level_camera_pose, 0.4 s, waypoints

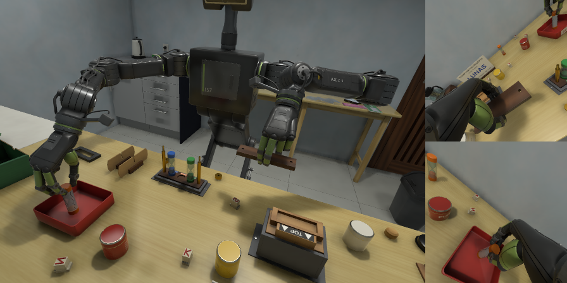R -346 370 401, 0 100 1, -36 1 -93, 17, tips 15 29 124, 24 59 126, 6 62 125, -10 43 56, -22 41 51. L 165 292 474, -1 100 2, 43 -2 90, 38, tips 16 -19 124, 24 -72 125, 6 -72 125, -10 -43 56, -22 -42 51. Base. Camera 466, 3 48 88, 100 -7 0
R413593350500600501464501407017t500500500i500500500m500500500r500500500l500500500 L541573368499600502543498590038t500500500i500500500m500500500r500500500l500500500 B500500500

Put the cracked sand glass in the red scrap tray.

R413593350500600501464501407016t500499500i500501500m500501500 L542573368499600502543498590023t502468491i498517496m499514495
